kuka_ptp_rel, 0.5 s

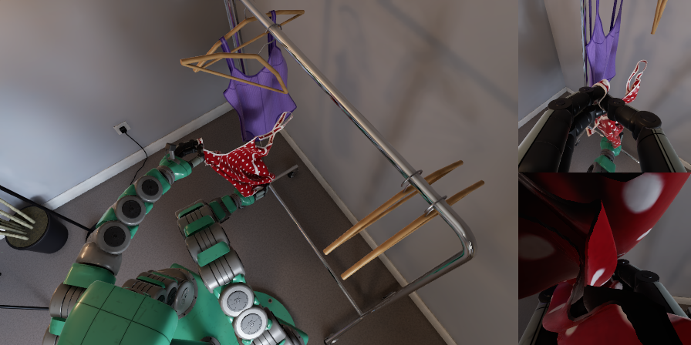R joints -62 17 3 28 85 -24 69, 594 114 844, 87 -36 -33, -37 -93 2, 0, tips 0 -12 146, 12 3 148, -12 4 148. L joints 11 -13 -5 35 55 8 42, 456 223 1277, 90 -3 -42, 0 -100 6, 0, tips 0 1 144, 12 -4 147, -12 -1 146. Camera 91 -286 2202, 35 29 -89, 46 -88 -11

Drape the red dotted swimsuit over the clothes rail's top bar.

R: PTP_REL {A1 -0.17, A2 -0.09, A3 0.09, A4 0.09, A5 0.20, A6 0.03, A7 0.01}
L: PTP_REL {A1 1.22, A2 -0.07, A3 0.14, A4 -0.03, A5 -0.51, A6 0.48, A7 -0.41}
L: SET_thumb({thumb_x 0.0, thumb_y 0.9, thumb_z 1.3})
